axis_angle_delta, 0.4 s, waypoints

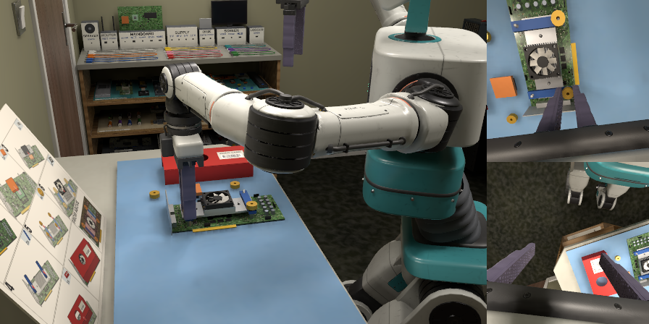R 339 -155 1126, 0 0 -100, 0 100 0, 128. L 462 270 905, 0 0 -100, -49 87 0, 20. Base. Camera 137 1061 1393, 24 -88 -41, -97 -26 0

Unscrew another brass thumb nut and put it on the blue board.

right position: 0.0 0.0 0.0
left rotation: 0.00 0.00 1.00 52.4; gripper: 1.2
base: 0.0 0.0 0.0
